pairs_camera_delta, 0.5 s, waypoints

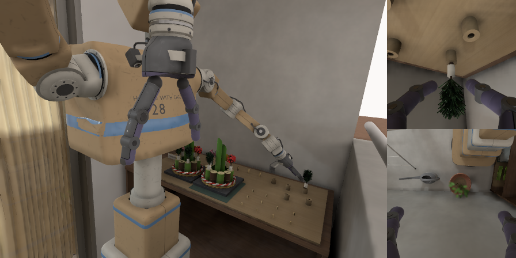R -39 20 323, -5 97 23, 59 -16 80, 126, tips 0 -74 146, 0 74 147. L 539 243 1082, 66 73 18, -2 -23 97, 38, tips 0 28 146, 0 -27 146. Base. Camera 560, 5 -97 -23

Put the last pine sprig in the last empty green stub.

R: position x=+0 y=+0 z=+0 | L: position x=+10 y=+9 z=+2 rotation rx=+0.4 ry=+0.5 rz=-1.6 grip=-6 thumb thumb_x=+0 thumb_y=-4 thumb_z=+0 index index_x=+0 index_y=+5 index_z=+0 | base forward=+0 left=+0 turn_left=+0.0
